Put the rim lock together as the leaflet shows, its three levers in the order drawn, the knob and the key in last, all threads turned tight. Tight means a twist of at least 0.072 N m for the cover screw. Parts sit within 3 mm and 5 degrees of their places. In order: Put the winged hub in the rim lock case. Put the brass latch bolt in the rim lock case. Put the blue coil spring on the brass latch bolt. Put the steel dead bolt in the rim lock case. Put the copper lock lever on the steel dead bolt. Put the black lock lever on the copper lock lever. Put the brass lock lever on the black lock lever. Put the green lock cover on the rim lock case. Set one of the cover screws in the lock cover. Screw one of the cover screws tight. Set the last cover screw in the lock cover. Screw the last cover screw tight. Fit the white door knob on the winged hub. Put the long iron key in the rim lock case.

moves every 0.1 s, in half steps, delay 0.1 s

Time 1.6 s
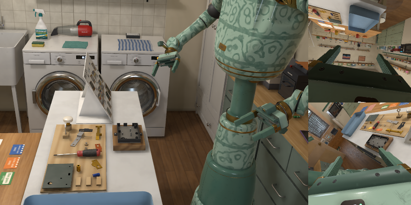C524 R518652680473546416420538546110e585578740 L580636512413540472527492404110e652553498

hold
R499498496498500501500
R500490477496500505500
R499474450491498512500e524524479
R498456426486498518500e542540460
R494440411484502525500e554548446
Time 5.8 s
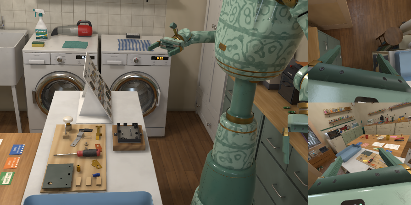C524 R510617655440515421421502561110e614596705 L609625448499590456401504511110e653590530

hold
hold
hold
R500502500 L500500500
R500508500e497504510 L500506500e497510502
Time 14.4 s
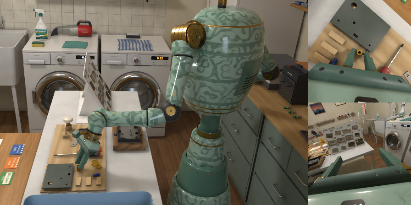C524 R555676756402515510510502599110e663649705 L432716562463590478447500585028e524656581

L500498500
L500498500500500500493
hold
L500500500500500500493
hold
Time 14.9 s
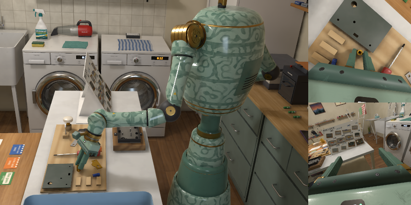C524 R556676756402515510510502599110e663649705 L432716562463590478447500585015e524656581

L500500500500500500494
hold
L500500500500500500494
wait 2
L507472509501508502500
L514442522498518501500
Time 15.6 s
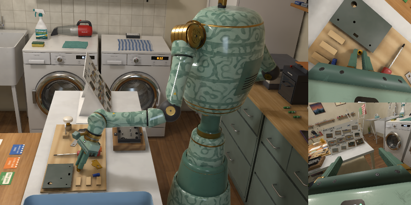C524 R555676756402515510510502599110e663649705 L432712563462590479451499587015e525656581

L529428538494532495500
L541434557487546490500
L548458569485556487500
L553482575485560487500e540482469
L556496576486562485500
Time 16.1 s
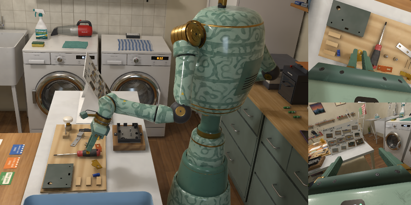C524 R555676756402515510510502599110e663649705 L444701579461591485494514599015e536653575

L555500574489562486500
L553500572495562486500
L551500569499560488500
L547500565501558489500
L545500561505556491500
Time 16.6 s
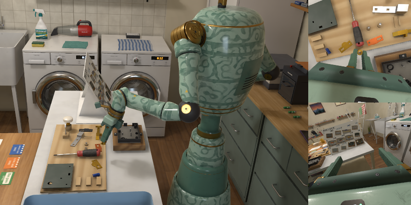C524 R556676756402515510510502599110e663649705 L457701597467594500546516587015e541647567

L542500558511554491500
L541500557514552492500
L537498555516550495500
L536498553516548498500
L536498550518546501500e505484486
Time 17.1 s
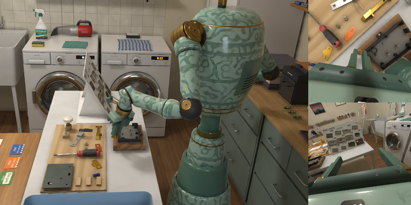C524 R555676756402515510510502599110e663649705 L467701610475594522578506562015e541641560

L537502547518544501500e507490490
L529512538517534502500
L518520527511524501500
L510514513506512501500
hold
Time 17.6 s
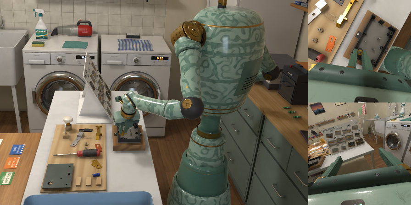C524 R555676756402515510510502599110e663649705 L473704619483591539592501539015e542640559

L501500502
hold
L500502500
L503512500
L504520502503500500500
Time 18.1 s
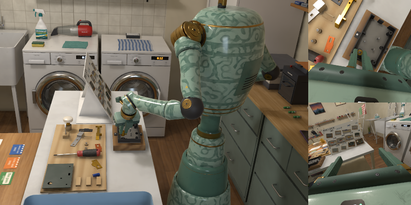C524 R555676756402515510510502599110e663649705 L473705619483591539592501539015e543640559

L503520500
L500514500
L500510500
L500510500
hold
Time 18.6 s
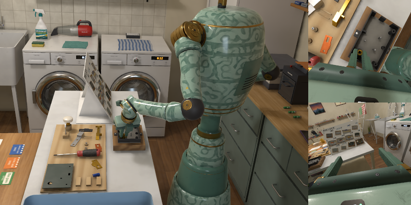C524 R556676756402515510510502599110e663649705 L473709619482590540592501539015e543642560

hold
hold
L502504499
L502500499497502500500
hold
L503502498
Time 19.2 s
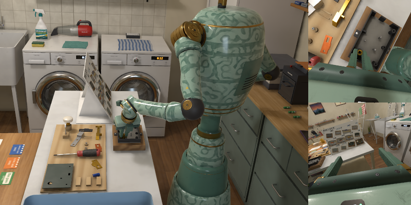C524 R555676756402515510510502599110e663649705 L473709619482590540592501538015e543642560

L502502499
L501502502
hold
L498502501
hold
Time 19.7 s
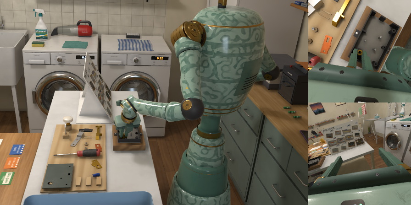C524 R556676756402515510510502599110e663649705 L473709619483590539592501538015e543642560

L497502500
L498502497
L499502496
hold
L504500499
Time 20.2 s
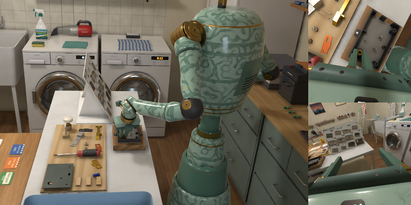C524 R555676756402515510510502599110e663649705 L473709619483590540592501538015e543641560

hold
L504500502
L501502502
hold
L500502500
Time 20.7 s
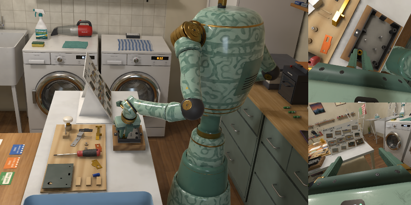C524 R555676756402515510510502599110e663649705 L473709619482590539592501538015e543642560

hold
hold
L500500500500500500510
L500500500500500500505
hold
hold
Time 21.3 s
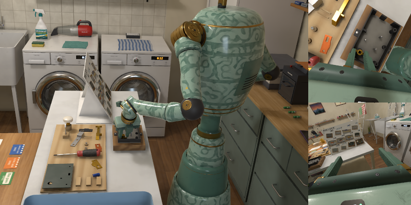C524 R556676756402515510510502599110e663649705 L474710619483590539592501538020e543642560

hold
hold
L489478509498502501500e488500501
L472460519494506502503e467502500
L447468536488512507500
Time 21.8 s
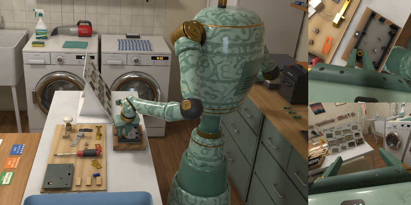C524 R556676756402515510510502599110e663649705 L471705621482591538593503537023e540642561

L425490550482516509500
L413498557488520507500
L413500557500522500500e396518545
L414504556509524493500e401512551
L419510555514524489500e406508558
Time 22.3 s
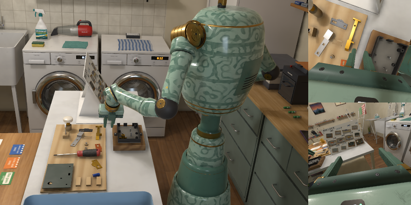C524 R555676756402515510510502599110e663649705 L450705635487592536598506519023e514647571

L437524543511518491500
L462536527506512495500
L484528512504506499500
hold
hold
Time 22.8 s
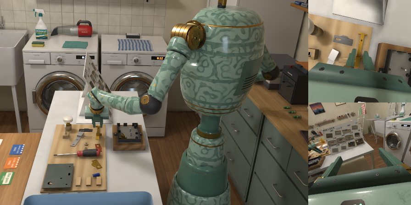C524 R555676756402515510510502599110e663649705 L440711642495591542600501509023e504649581

hold
L501516502
L503530500
L502532499
L502528499
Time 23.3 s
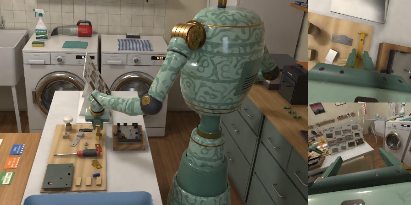C524 R555676756402515510510502599110e663649705 L440715642495590542600501509023e504650582

L502524499
L502518499
L500508500
hold
L500500500
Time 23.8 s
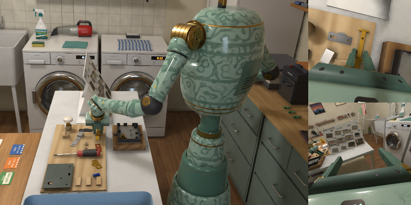C524 R555676756402515510510502599110e663649705 L440719642495590542600501509023e505651584

L500500500500500500477
hold
hold
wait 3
L506470501496512508500
L510440500491526517500
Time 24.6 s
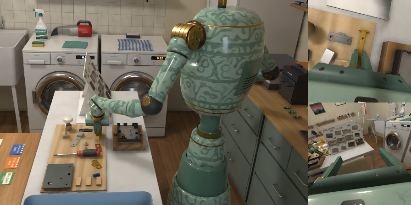C524 R555676756402515510510502599110e663649705 L440719642495591542600502509011e505651583

L516424498486540524500e503476458
L519422498482546529500
L517422499480548533500
L517424499478548534500
L517432499478548534500e494472466
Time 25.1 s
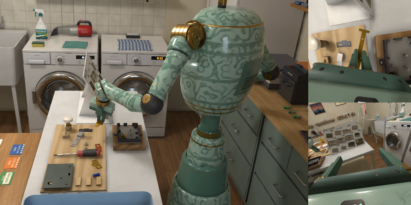C524 R555676756402515510510502599110e663649705 L445699641484594531592525470011e504643571

L517442499478548534500e498476474
L517458499477548533500
L517474499476548531500
L522488499475552527500
L522494499472554522500
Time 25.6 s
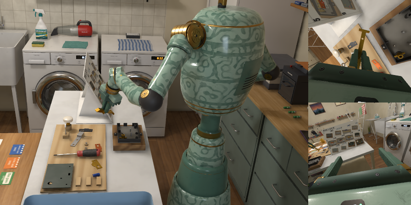C524 R555676756402515510510502599110e663649705 L450688641468592522559538429011e503637565

L522498499468556517500e481482495
L521498501467556513500e476484501
L520500500465556510500e472484506
L522498499464556505500e470486510
L522498499464554500500
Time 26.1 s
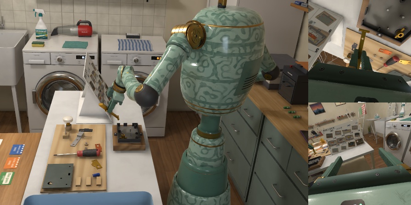C524 R555676756402515510510502599110e663649705 L455688641464592511510516402011e497632566

L520498500464550495500
L518498501463548491500
L517498499465548487500
L517498499468546484500
L517498499468546482500
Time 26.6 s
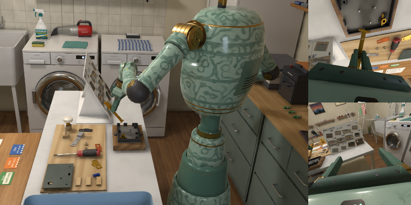C524 R555676756402515510510502599110e663649705 L461688640473596493461482410011e489632573

L518498501469546479500
L518498501470544475500e481512537
L518502501472544474500
L517508499474544472500
L517522499477542470500
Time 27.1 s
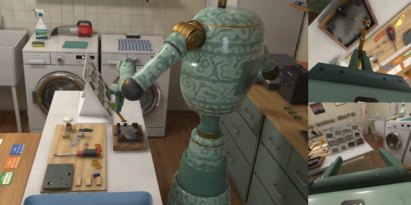C524 R555676756402515510510502599110e663649705 L465689640486596477427474437011e484635583

L517534499478544469500
L518546501482544466500
L518552501484544467500
L517554499488538471500e522536531
L514550499493530478500
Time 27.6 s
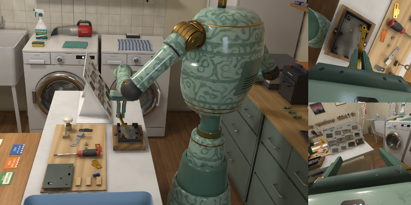C524 R555676756402515510510502599110e663649705 L469700640501592461403491476011e485641592

L509530498497518487500
L503510500499506496500
L500500500
L500498500
hold
